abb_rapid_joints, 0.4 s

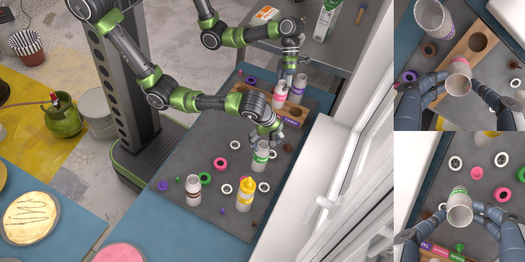R joints -10 29 84 19 -77 151, 674 -85 157, 0 0 -100, -77 -64 0, 41, tips 0 -29 145, 12 29 146, -12 29 146. L joints 7 18 103 33 -96 135, 590 220 173, 0 0 -100, 65 -76 0, 33, tips 0 25 145, 12 -25 146, -12 -25 146. Torso joints 634. Base. Camera 885 -777 1137, -36 49 -79, 81 59 -1
T_ROB_R: MoveAbsJ [-9.5,28.6,84.2,19.4,-77.4,151.3], vmax, fine, tool0;
T_ROB_R: g_MoveTo 40.7;
T_ROB_R: Set_thumb [0.0,-29.0,144.8];
T_ROB_R: Set_index [11.5,28.9,146.0];
T_ROB_R: Set_middle [-11.5,28.7,146.2];
T_ROB_L: MoveAbsJ [6.6,18.2,103.4,32.7,-95.5,134.6], vmax, fine, tool0;
T_ROB_L: g_MoveTo 33.0;
T_ROB_L: Set_thumb [0.0,24.8,144.9];
T_ROB_L: Set_index [11.5,-25.4,146.4];
T_ROB_L: Set_middle [-11.5,-25.2,146.2];
Set_torso [633.7];
Set_base [0.0,0.0,0.0];

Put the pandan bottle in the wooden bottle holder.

T_ROB_R: MoveAbsJ [-9.6,28.6,84.0,19.1,-77.2,151.8], vmax, fine, tool0;
T_ROB_R: g_MoveTo 33.1;
T_ROB_R: Set_thumb [0.0,-25.5,145.1];
T_ROB_R: Set_index [11.5,25.2,146.2];
T_ROB_R: Set_middle [-11.5,24.2,146.5];
T_ROB_L: MoveAbsJ [6.5,17.5,102.6,32.6,-94.2,133.8], vmax, fine, tool0;
T_ROB_L: g_MoveTo 34.5;
T_ROB_L: Set_thumb [0.0,26.6,144.9];
T_ROB_L: Set_index [11.5,-27.0,146.4];
T_ROB_L: Set_middle [-11.5,-26.8,146.3];
